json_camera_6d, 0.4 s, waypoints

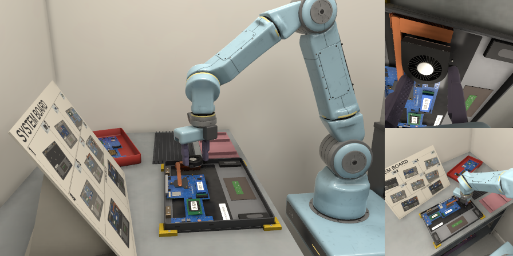R 30 75 928, 2 95 30, 86 -17 48, 49. Camera 1257, -2 -96 -29
{"arm": {"position": [0.030, 0.075, 0.928], "rotation": [-0.512, -0.247, 0.823, 0.859, -0.167, 0.484], "gripper": 0.049}}

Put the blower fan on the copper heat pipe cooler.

{"arm": {"position": [0.031, 0.084, 0.927], "rotation": [-0.519, -0.245, 0.819, 0.854, -0.168, 0.492], "gripper": 0.039}}
